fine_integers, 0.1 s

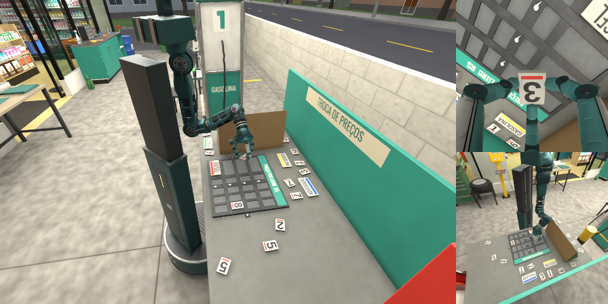R 186 -288 118, -3 -18 -98, 55 82 -17, 43, tips 0 -30 153, 26 15 152, -25 15 152. Base. Camera -539 -822 819, 59 54 -60, 66 -75 -2
18603,-28838,11842,8952,29745,-2813,4331,0,-3038,15255,2628,1517,15211,-2525,1458,15211,0,0,0

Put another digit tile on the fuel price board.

13679,-28794,7685,13635,28250,-1393,2836,0,-2474,15102,1932,1177,14976,-1828,1260,15012,-3,1,-5
